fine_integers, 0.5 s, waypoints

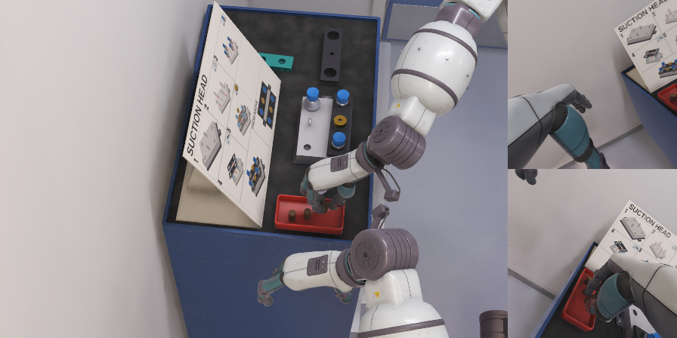R 648 -142 1026, 3 -1 -100, 100 -4 3, 5, tips 22 44 153, 34 69 155, 9 70 154. L 682 124 1140, 0 0 -100, -100 0 0, 119, tips 22 14 152, 30 -130 154, 6 -130 154. Base. Camera 709 729 2489, 6 -54 -84, -100 -8 -2
64807,-14195,102600,22495,21562,212,533,2153,4410,15314,3387,6945,15452,879,7021,15415,68241,12378,114006,22221,-22199,-1,11900,2151,1361,15192,2991,-12958,15360,582,-13012,15448,0,0,0

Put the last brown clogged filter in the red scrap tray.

64802,-14212,99942,22487,21561,224,0,2153,4610,15314,3387,6846,15452,879,6921,15415,68262,12356,113995,22219,-22199,-6,11900,2151,1361,15192,2991,-12958,15360,582,-13012,15448,7,15,3
